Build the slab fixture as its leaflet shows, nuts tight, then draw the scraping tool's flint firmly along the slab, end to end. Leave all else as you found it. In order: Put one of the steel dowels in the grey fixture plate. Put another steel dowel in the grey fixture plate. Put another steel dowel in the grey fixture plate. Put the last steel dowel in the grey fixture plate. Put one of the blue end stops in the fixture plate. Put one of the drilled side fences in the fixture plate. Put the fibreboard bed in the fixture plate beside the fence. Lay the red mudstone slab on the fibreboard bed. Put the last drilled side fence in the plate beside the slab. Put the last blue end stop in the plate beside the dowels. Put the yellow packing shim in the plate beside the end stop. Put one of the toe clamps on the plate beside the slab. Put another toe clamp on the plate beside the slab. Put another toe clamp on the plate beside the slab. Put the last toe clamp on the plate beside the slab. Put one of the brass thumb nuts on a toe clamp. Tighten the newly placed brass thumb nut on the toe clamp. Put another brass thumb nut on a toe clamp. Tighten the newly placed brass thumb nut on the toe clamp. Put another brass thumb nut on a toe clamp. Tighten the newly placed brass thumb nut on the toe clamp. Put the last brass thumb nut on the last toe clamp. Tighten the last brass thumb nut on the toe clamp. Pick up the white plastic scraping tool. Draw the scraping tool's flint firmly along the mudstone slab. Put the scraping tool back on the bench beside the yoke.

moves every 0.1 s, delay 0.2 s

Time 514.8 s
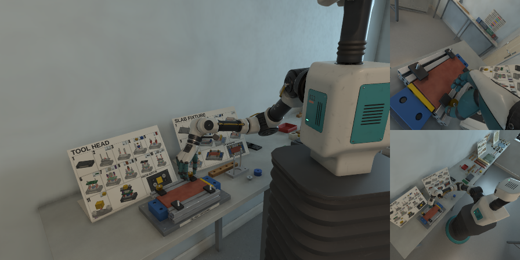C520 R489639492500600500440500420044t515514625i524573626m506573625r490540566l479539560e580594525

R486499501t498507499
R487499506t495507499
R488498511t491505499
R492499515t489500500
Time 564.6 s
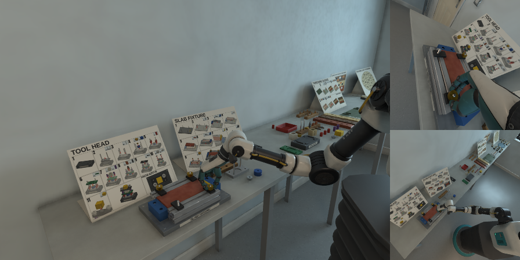C520 R511639471500600500401500511017t512531624i525562625m506563625r490543556l478542551e609608446

R500498499500512500500
R500498499500498500500
Rt513536483
hold
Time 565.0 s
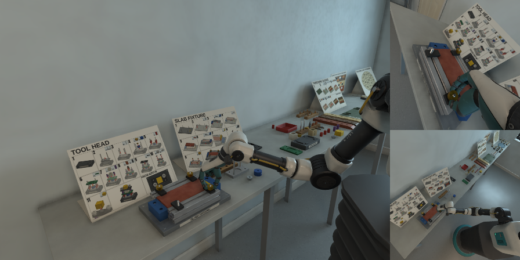C520 R511639471500600500403500525017t512530624i523563625m505563625r490543556l478542551e608610442

hold
hold
R500498498501504500500
R500498498501508500500
R500498498501510500500
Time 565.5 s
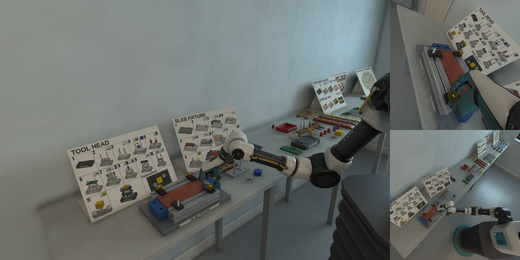C520 R511639471500600499402500521017t514530624i523563625m505562625r490543556l478542551e608609443

R500498498500510500500
R500498498500511500500
R500498498500511500500
R500498498500511500500
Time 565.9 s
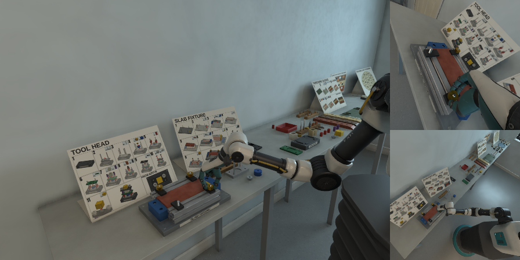C520 R511639471500600500405500531017t513530624i523563625m505562625r490543556l478542551e608610440

R500498499500510500500
hold
Rt514537482
hold
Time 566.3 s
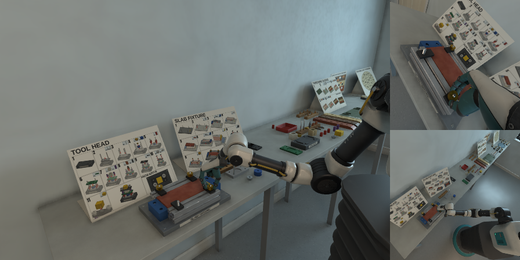C520 R511639471500600500411500545017t512530624i523563625m505563625r490543556l478542551e606611436

hold
Rt508520494i499490497m500490496
Rt499500500i500499500m500499500
Rt500498500i500502500m500502500
Rt500496500i499504500m500504500
Rt502491500i500510500m500509500r500499502l500499501
Rt504491500i500510500m500509500r501496503l500500503
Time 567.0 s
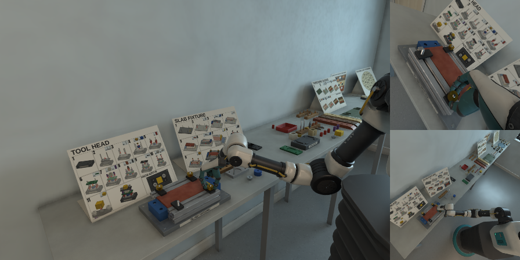C520 R510639471500600500411500546022t511527624i524564625m505564626r490543556l478542551e606611436

Rt503495500i500505500m501505500r500499505l500499504
Rt502500500r500499503l501497504
Ri500499500r500500507l501498505
Rr500499505
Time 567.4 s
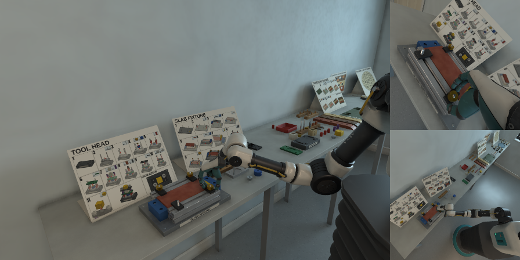C520 R510639471500600500411500546039t514519624i523573625m506573626r490541559l478541554e606611436

Rr500500504
Rr500500502l500500501
hold
hold
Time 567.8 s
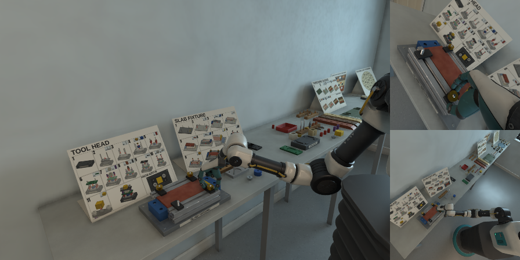C520 R510639471500600500411500546037t514521624i523573625m506573626r490540566l478539559e606611436

Rl501500501
hold
R500499499
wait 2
R500498498
hold
R501495499t501498500i500502500m500502500
R503480502500498500500
